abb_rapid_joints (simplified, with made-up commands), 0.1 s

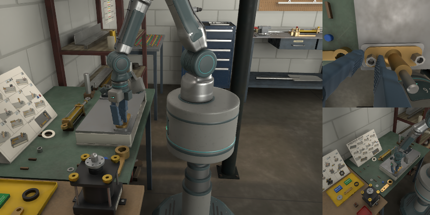R joints -34 21 135 0 25 -130, 340 207 927, 0 -1 -100, -28 -96 1, 27. Torso joints 207. Base. Camera 69 1198 1441, 10 -91 -41, -99 -11 0
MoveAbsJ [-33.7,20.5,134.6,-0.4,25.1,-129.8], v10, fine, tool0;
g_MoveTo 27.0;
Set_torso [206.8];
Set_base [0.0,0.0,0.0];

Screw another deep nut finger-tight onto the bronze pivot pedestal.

MoveAbsJ [-33.7,20.8,134.5,-0.8,24.8,-135.0], v40, fine, tool0;
g_MoveTo 0.0;
Set_base [0.1,0.0,0.0];
